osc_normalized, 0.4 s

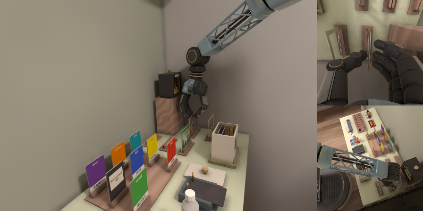R 778 -180 110, 9 1 -100, 99 14 9, 13, tips 0 -19 175, 30 18 178, 0 17 178, -30 17 178. Base. Camera 413 571 386, 59 -76 -27, -80 -60 -6

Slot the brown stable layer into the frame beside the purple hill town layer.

[0.002, -0.001, -0.006, 0.000, 0.000, 0.000, 0.97, 0.000, 0.027, 0.001, 0.000, -0.025, 0.005, 0.000, -0.039, 0.002, 0.000, -0.029, 0.004, 0.000, 0.000, 0.000]
